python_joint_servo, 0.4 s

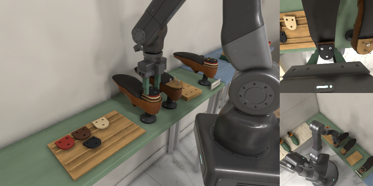R joints 23 27 115 0 38 15, 338 -190 156, 0 0 -100, -63 -78 -1, 50. Torso joints 508. Camera 305 464 519, 10 -86 -50, -99 -12 0
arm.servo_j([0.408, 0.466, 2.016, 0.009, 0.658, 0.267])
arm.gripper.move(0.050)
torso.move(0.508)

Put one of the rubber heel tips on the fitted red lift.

arm.servo_j([0.408, 0.467, 2.016, 0.010, 0.655, 0.267])
arm.gripper.move(0.064)
